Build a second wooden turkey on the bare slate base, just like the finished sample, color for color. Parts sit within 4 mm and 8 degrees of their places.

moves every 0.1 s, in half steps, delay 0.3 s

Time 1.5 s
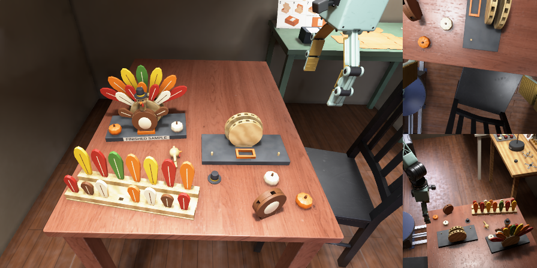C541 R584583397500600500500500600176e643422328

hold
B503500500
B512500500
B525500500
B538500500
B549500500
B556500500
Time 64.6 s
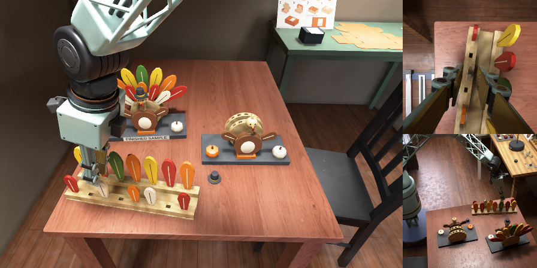C541 R437622349474596504514500599027e544471303

R500542500498500499500
R500548500
R500538500
R500518500
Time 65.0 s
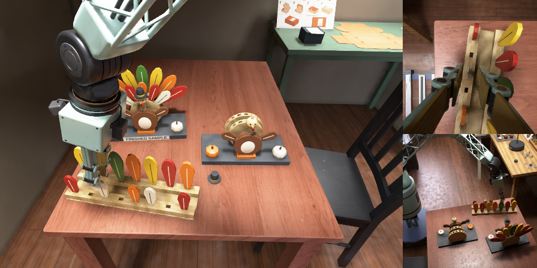C541 R437625349474597504514500599027e544471303

hold
hold
R501498498500500500473
hold
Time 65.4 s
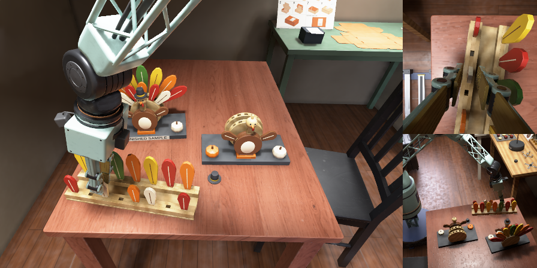C541 R437632349475597503514500599027e540475305

R500500500
hold
hold
hold
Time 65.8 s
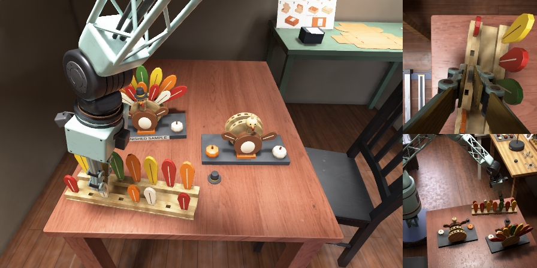C541 R437631349475597503514500599007e540475305

R500496500
R500474500
R500444500
R507416501
R514406505
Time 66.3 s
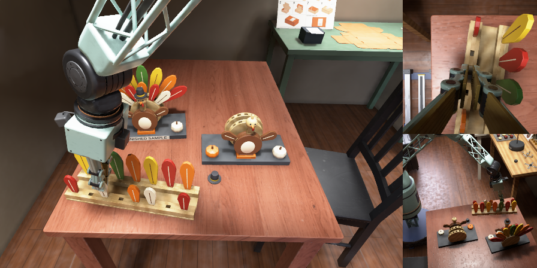C541 R437631349475597503514500599007e541475305

R533406513
R550410525500500497500
R568422538499498492500
R578438547499498483500
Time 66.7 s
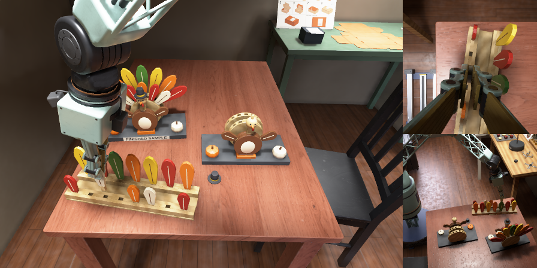C541 R438616349474596504514500599007e547468302

R585454558497496476500
R586464565498496469500
R586476572498494463500
R584486577499494462500
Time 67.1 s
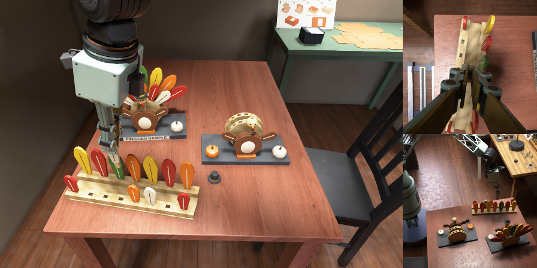C541 R451600356478597504513499599007e559458302

R582494582500494460500
R581498584500494460500
R578508584499494459500
R578514584500494457500
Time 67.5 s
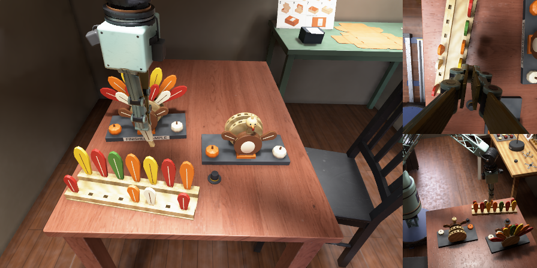C541 R469594370498600501509499600007e560460309

R575522584499492459500
R576526583500492460500
R579538577500494463500
R578546563502494467500
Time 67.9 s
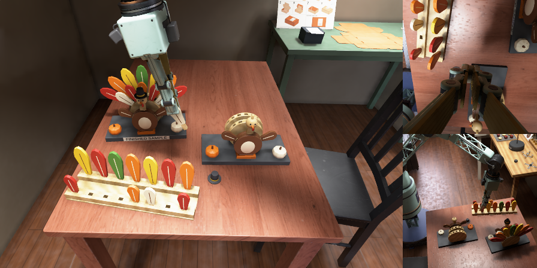C541 R485594387522597499504500600007e555471321

R573550548504494471500
R561546530503494479500
R546538514502496486500
R534530506501498490500
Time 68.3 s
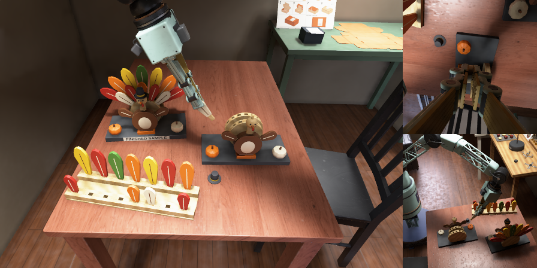C541 R501600402544590499500501600007e550484332

R517518502
hold
hold
hold
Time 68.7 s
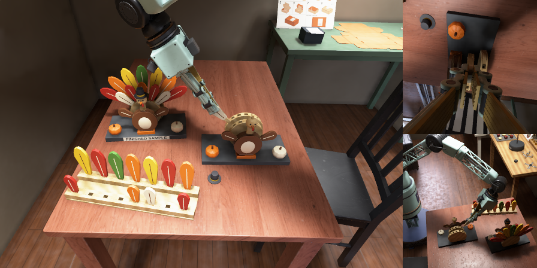C541 R511608406554584501498500600007e548488336

R510506501
R516510500
R516514500
R510514501
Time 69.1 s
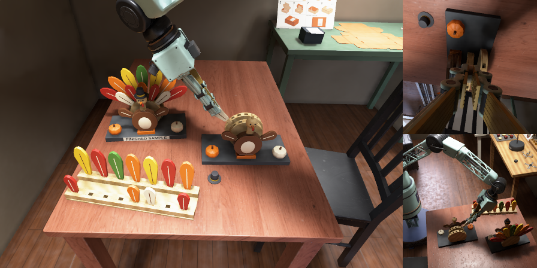C541 R512609406555584501498500600007e548489336

R510514501
R513514501
R518516500
R518518500500498503500
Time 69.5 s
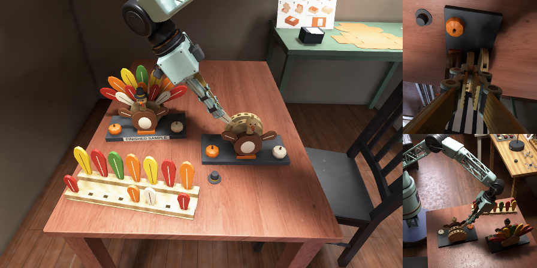C541 R515612407555584501498500600007e549488337

R514510499
hold
hold
hold
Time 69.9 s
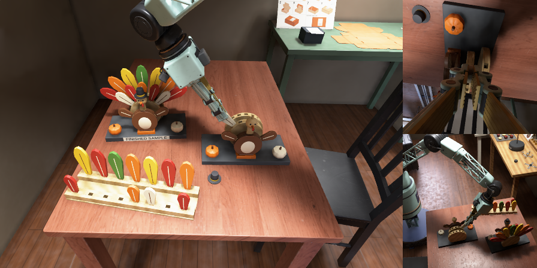C541 R519615407554584501497500600007e551487337

R502504501498502499517
hold
hold
hold
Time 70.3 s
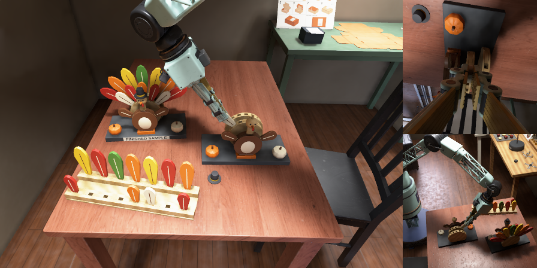C541 R519615407554584502497500600007e551486337

hold
hold
R487488499
R464468498
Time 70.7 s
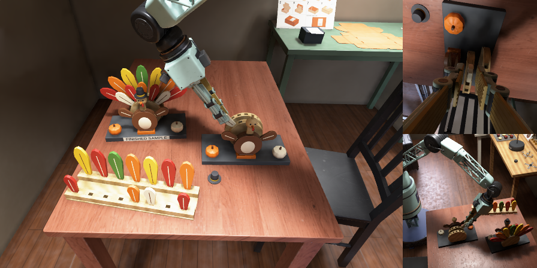C541 R519615407554584501498500600024e551487337

R438452491502500504500
R417452483502502510500
R404458469501502514503
R398472458500504518500
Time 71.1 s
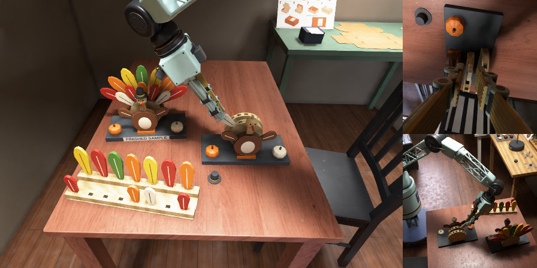C541 R514611406554584501498500600024e550488337

R396480449501504523500
R396488446502504525500
R394492442500504527500
R396498443501506530500
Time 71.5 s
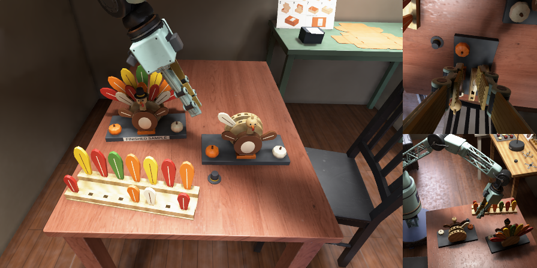C541 R494603400545589501500499600027e545488332

R397500442501506530500
R398500440501506533500
R397504439501504533500
R398506437499506534500
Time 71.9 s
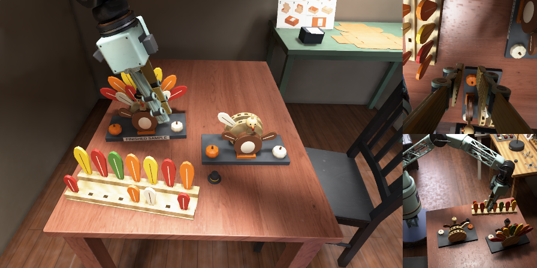C541 R473602388529596501503498600027e542486324

R395512437499506534500
R398514440501506533500
R400514439501504533500
R401520437501504533500
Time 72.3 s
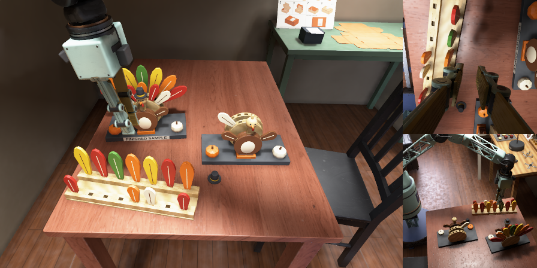C541 R452603375510599501508498600027e540482317

R402526438501504530500
R407536440500504527500
R417546449500504524500
R436554460500502521500
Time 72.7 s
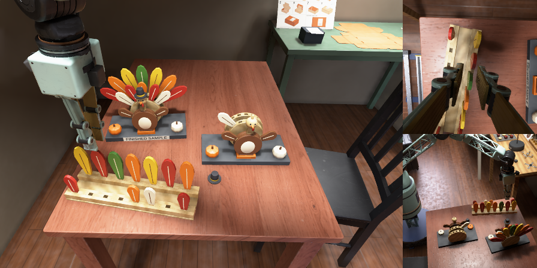C541 R431607362491600503511498599027e537481310

R460556476501502517500
R482550487499500513500
R494530495
R500514503
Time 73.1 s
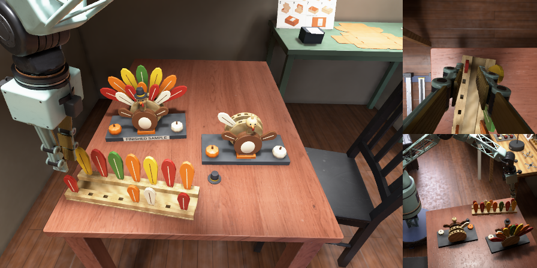C541 R416617353479598504514499599027e532484305

hold
hold
R501500498
hold
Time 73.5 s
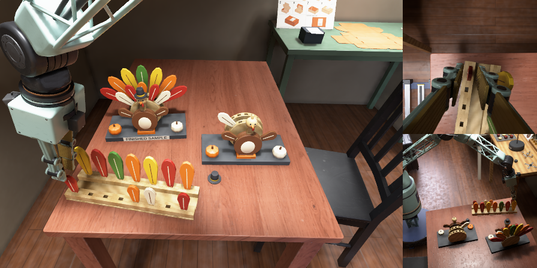C541 R414622352475597504514500599027e531486305

R500504500
R499522502
R499542502500502500500
R499548502
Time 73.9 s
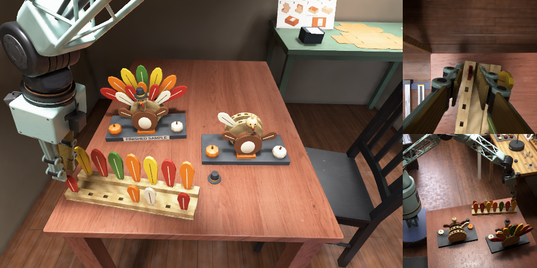C541 R414622352474597503514500599027e531486305

R500538500
R500520500
R500506500
hold
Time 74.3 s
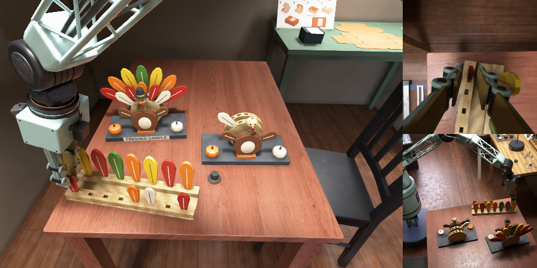C541 R414630352475597504515500599027e529489306

R500498500500500500473
R500500500
hold
hold
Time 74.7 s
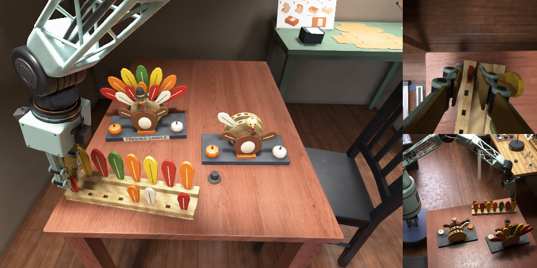C541 R414631352474597504515500599027e528490306

hold
hold
R500496500
R500472500
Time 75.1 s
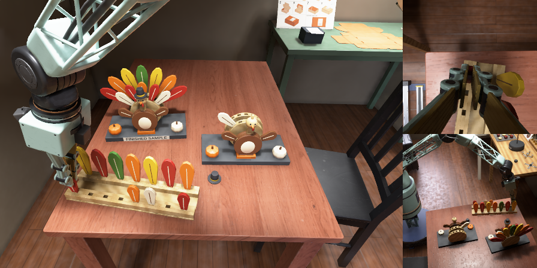C541 R414631352474597504515500599007e528490306

R502446501
R507420504500498497500
R515412508500498494500
R531408516498498493500
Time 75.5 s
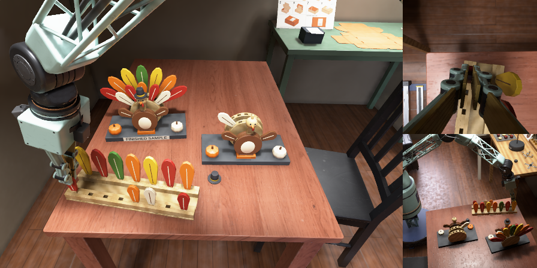C541 R414628352474597504515500599007e529489306

R548410524499498492500
R564420533498496490500
R575428539499496489500
R582440546498496487500
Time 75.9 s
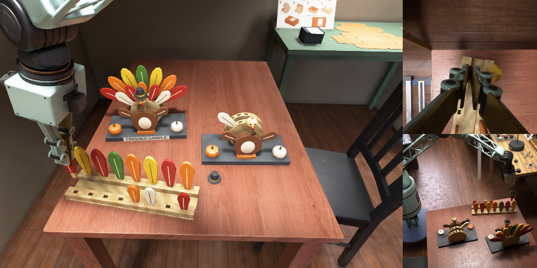C541 R419610354477597504513499599007e535481305

R586448544498496487500
R591458548499496486500
R594462548499496486500
R597468550499496486500
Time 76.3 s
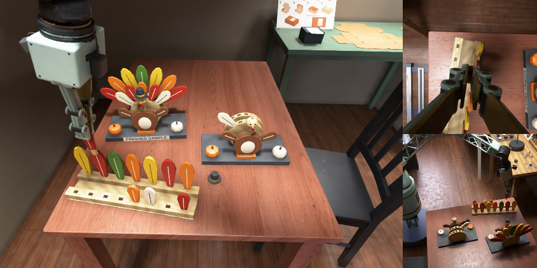C541 R434595362482598503510499599007e545471307

R597474550498496485500
R597478550499496483500
R598484552499496483500
R600486550500496484500
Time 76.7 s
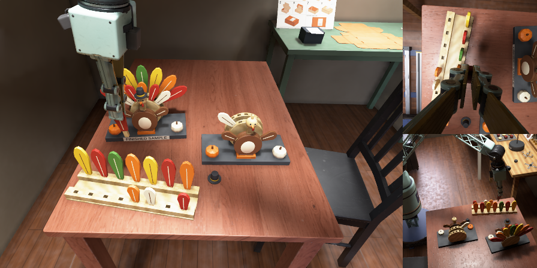C541 R453588372488599502507499600007e555464310

R600492553500496484500
R600498550500496484500
R601502551499496486500
R600506550499496486500
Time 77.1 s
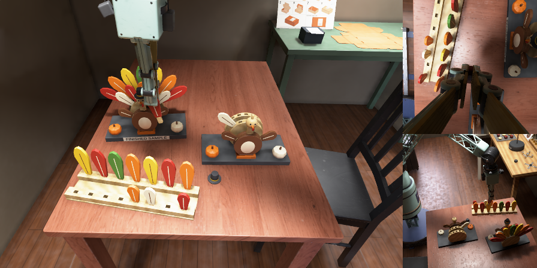C541 R473584383497600501504499600007e564460314

R600510550499496486500
R601518549499496486500
R601524549501496487500
R595532546502498489500
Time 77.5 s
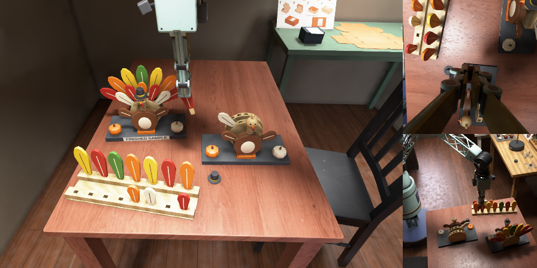C541 R494584393504600500501500600007e572458318

R589538541502498489500
R577542533501498490500
R561546522501498493500
R542542513501498493500
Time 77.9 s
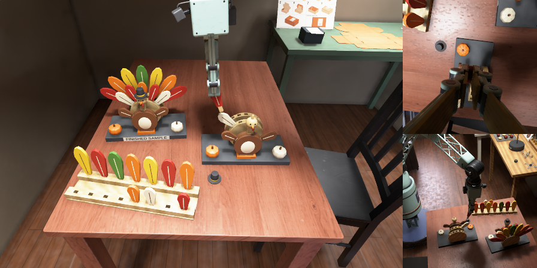C541 R514589403511599500499500600007e578457324

R524534505
R510520501
R503508500
hold
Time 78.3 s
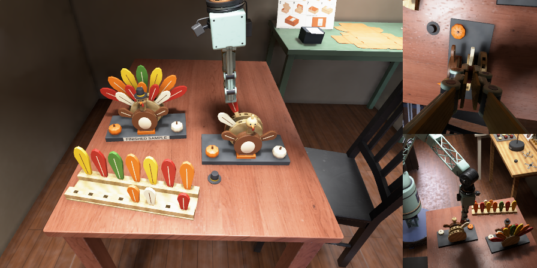C541 R525598407515599500498501600007e581458328

hold
R504508501
R508516499
R507522501
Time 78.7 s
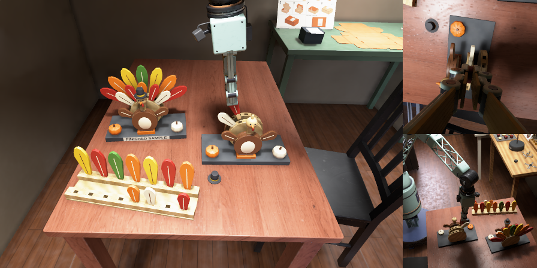C541 R526599407516599500498500600007e581458329

R503518500
R504516501
R508516499
R511524499
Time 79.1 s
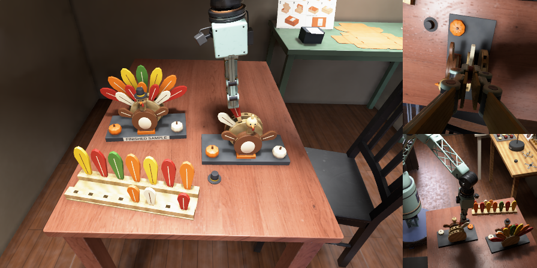C541 R527603407516599500498500600007e580459330

R511524499
R507516501
hold
hold
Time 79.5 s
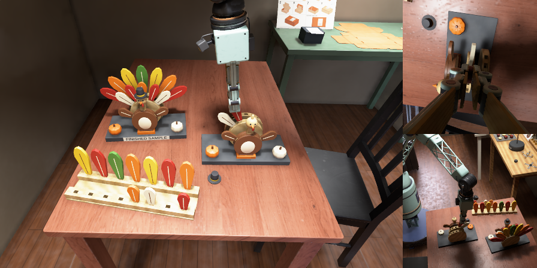C541 R529607407516599500497500600007e580460331

R500502500500500500517
hold
hold
hold
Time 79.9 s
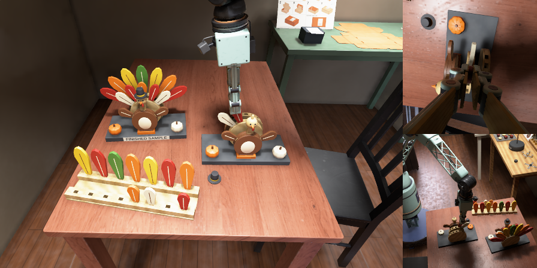C541 R529608407516599500498500600007e580460331

R498496499
R490474499
R474452496
R452446479500502503500
